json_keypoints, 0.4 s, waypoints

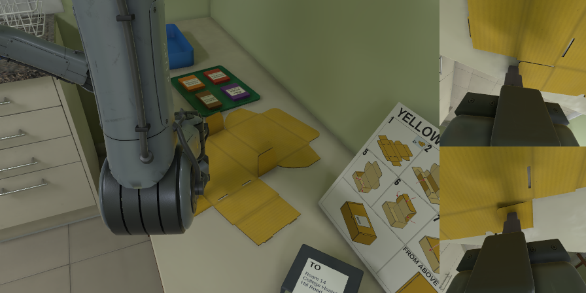R 200 -61 821, 0 -1 -100, 2 -100 1, 0. L 195 207 812, 0 0 -100, 2 -100 0, 0. Base. Camera -103 -579 1461, 47 62 -63, 79 -61 -1
{"right": {"points": [200.2, -60.0, 941.3, 199.7, -50.6, 821.2, 200.1, -70.6, 821.3]}, "left": {"points": [195.2, 206.8, 932.0, 195.5, 197.3, 812.0, 195.1, 217.2, 812.1]}, "base": [0.0, 0.0, 0.000]}

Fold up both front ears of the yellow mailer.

{"right": {"points": [200.2, -60.7, 933.4, 199.7, -50.6, 813.4, 200.0, -70.8, 813.4]}, "left": {"points": [196.4, 221.5, 935.5, 196.8, 187.8, 819.9, 196.5, 208.8, 815.7]}, "base": [0.2, 0.1, 0.000]}
